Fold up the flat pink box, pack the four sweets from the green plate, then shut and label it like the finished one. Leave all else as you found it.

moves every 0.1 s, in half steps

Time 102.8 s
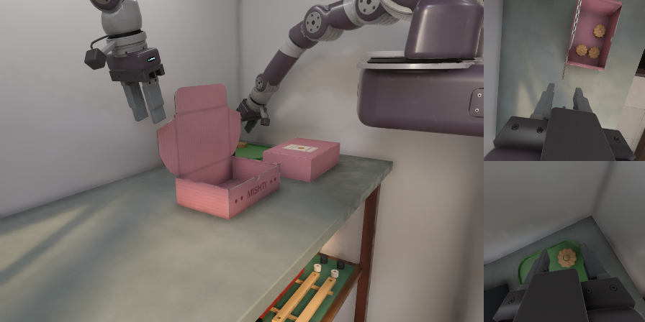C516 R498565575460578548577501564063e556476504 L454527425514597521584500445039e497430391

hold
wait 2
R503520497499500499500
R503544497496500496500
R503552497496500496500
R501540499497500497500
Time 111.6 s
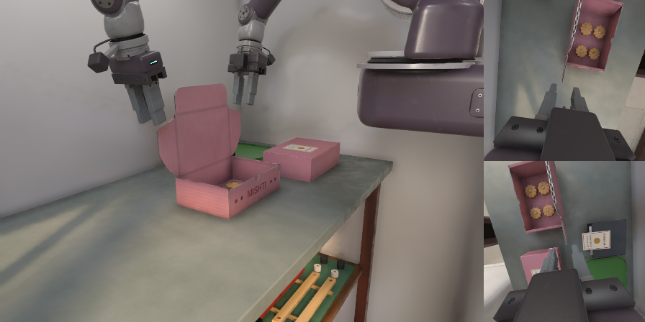C516 R500530495488597477417503556031e553431478 L455529427514597521584499445030e497431392

R482524475 L516524526
R484522477503500503500 L516522523
R489516483 L512512516500500500500
R497506489 L507504507
R502500496499500501497 L503500503500500500497
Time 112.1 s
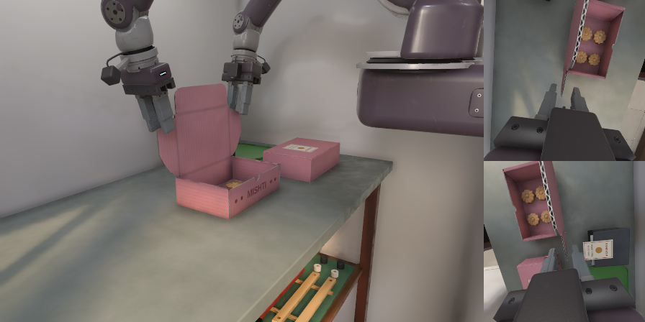C516 R497535490487597478417501556031e550433476 L458534432516597521583499445030e496434395

L503498500500500500497
R503498500500500500472 L503498500500500500473
hold
hold
hold
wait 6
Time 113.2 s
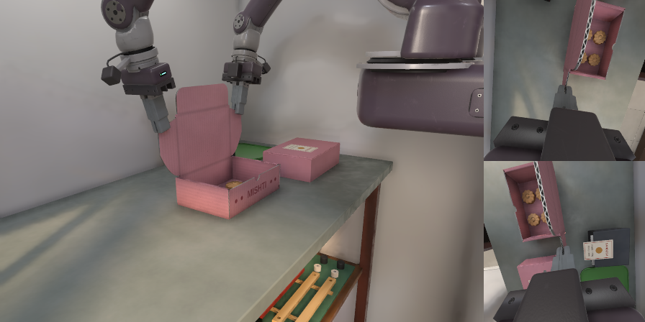C516 R497535490487597478417501556002e550433476 L458534432516597521583498445002e496434396

R504498496500514500500 L507498496500486500500
R509500492500532500500 L513498493499468501500
R515498486500550500500 L519498491499452501500
R516498482500562500500 L523498492499440501500
R516498479501570499500 L524498494497430500500
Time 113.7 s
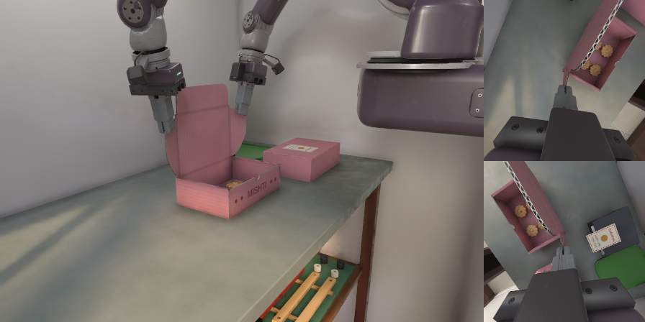C516 R499535487479597485445501583002e553429473 L461534431506597525598500480002e500429394

R513500476501574499500 L527498497499426499500
R509500475499576499500 L527498499499422499500
R506500475499576499500 L527498502499422499500
R502500473499576499500 L525498506499424499500
R499500473499576499500 L525498509499426499500
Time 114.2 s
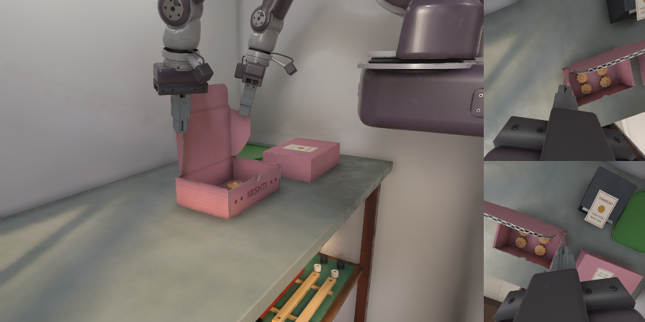C516 R501535481475597503511500599002e554423465 L468534432488597521588500548002e509423395

R496500476499574499500 L522498512500426500500
R494500476499572501500 L519498515500428500500
R494500479499566501500 L515498516501434499500
R492500483499558501500 L512498513501442499500
R496500490499536501500 L508498509501464499500
